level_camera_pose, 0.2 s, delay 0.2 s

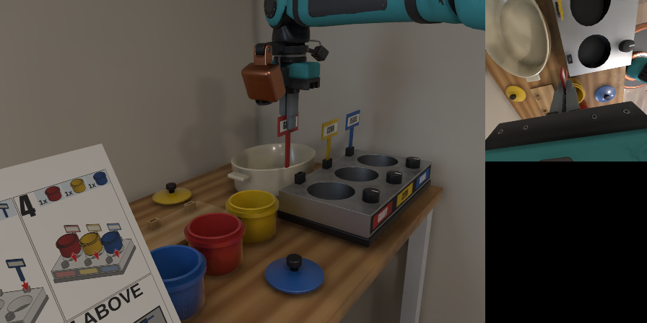R 86 174 765, -3 100 2, 76 3 -65, 3. Camera 380, -1 31 95, 100 4 0
R522543441497600502576503435003

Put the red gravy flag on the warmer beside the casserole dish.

R529546443498600502576503435000
